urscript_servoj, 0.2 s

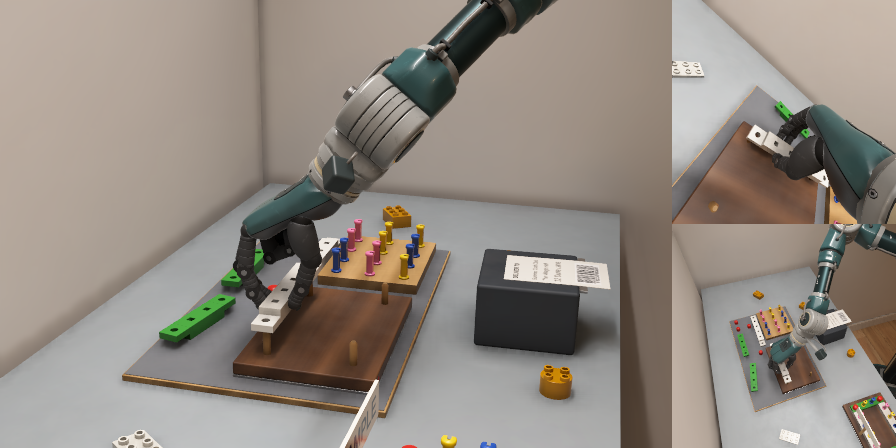R joints 40 109 -73 106 50 -41 83, 343 -613 72, -1 -2 -100, 59 -81 1, 18, tips 15 30 124, 23 64 125, 6 64 124, -10 43 56, -22 42 51. Torso joints 668. Base. Camera 829 74 443, -60 -73 -33, -77 64 0
servoj([0.6924, 1.9048, -1.2743, 1.8431, 0.8653, -0.7181, 1.4498])
rq_move(207)
set_thumb([0.015, 0.030, 0.124])
set_index([0.023, 0.064, 0.125])
set_middle([0.006, 0.064, 0.124])
set_ring([-0.010, 0.043, 0.056])
set_little([-0.022, 0.042, 0.051])
set_torso([0.668])
set_base([0.000, 0.000, 0.0000])

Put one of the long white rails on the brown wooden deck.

servoj([0.6928, 1.8980, -1.2872, 1.8446, 0.8348, -0.7138, 1.4722])
rq_move(246)
set_thumb([0.018, 0.058, 0.112])
set_index([0.021, 0.049, 0.120])
set_middle([0.005, 0.050, 0.119])
set_ring([-0.010, 0.043, 0.055])
set_little([-0.021, 0.042, 0.051])
set_base([0.000, 0.000, -0.0005])
